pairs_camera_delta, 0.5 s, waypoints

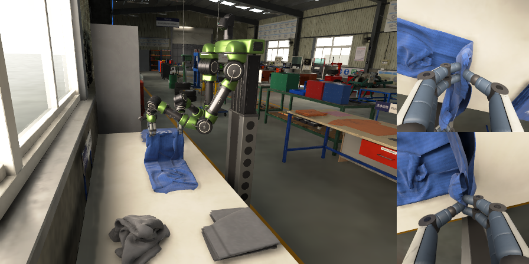R -124 5 1824, -3 96 28, -10 -28 95, 0, tips 0 -5 141, 12 7 144, -12 5 143. L -316 15 1766, -3 96 28, -49 -26 83, 0, tips 0 7 142, 12 -11 145, -12 -9 145. Base. Camera 746, 3 -96 -28

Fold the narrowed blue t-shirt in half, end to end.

R: position x=+0 y=+0 z=-1 grip=+1 thumb thumb_x=+0 thumb_y=+20 thumb_z=-12 index index_x=+0 index_y=-19 index_z=-10 middle middle_x=+0 middle_y=-16 middle_z=-9 | L: position x=+0 y=+0 z=-1 grip=-1 thumb thumb_x=+0 thumb_y=-21 thumb_z=-12 index index_x=+0 index_y=+21 index_z=-10 middle middle_x=+0 middle_y=+20 middle_z=-10 | base forward=+0 left=+142 turn_left=+0.0
